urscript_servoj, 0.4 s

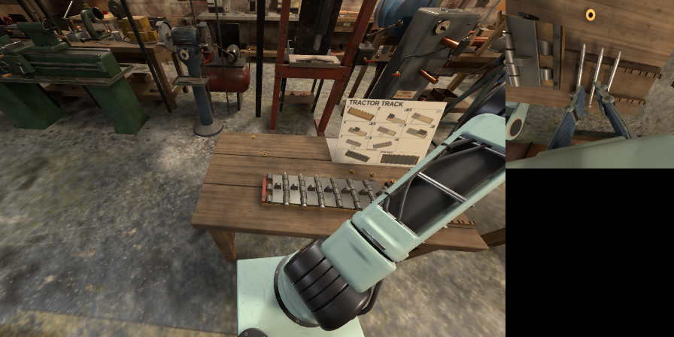R joints 61 46 -5 74 -5 62 -78, 261 -548 89, -14 -3 -99, 28 -96 -1, 24. Torso joints 360. Base. Camera -3 129 641, 64 -5 -77, -8 -100 0
servoj([1.0606, 0.8017, -0.0805, 1.2914, -0.0870, 1.0844, -1.3636])
rq_move(211)
set_torso([0.360])
set_base([0.000, 0.000, 0.0000])

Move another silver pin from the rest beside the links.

servoj([1.0624, 0.9337, -0.1521, 1.0695, -0.0463, 1.2231, -1.1454])
